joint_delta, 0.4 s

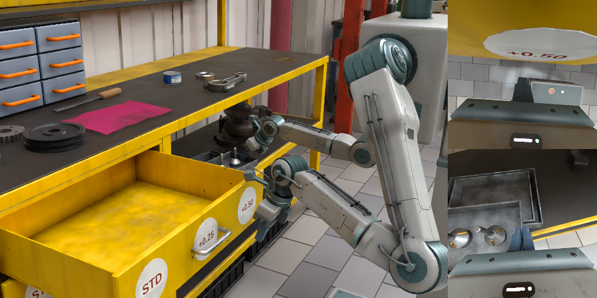R joints 18 8 79 3 -56 9, 708 -331 83, 65 -9 -76, -15 -99 -1, 3. L joints -31 25 141 15 -87 20, 300 302 158, 34 1 -94, 2 -100 0, 0. Torso joints 651. Camera -220 1315 816, 50 -80 -35, -85 -53 0

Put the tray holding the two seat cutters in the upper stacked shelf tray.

R659501252526593466497 L498501501500503501500
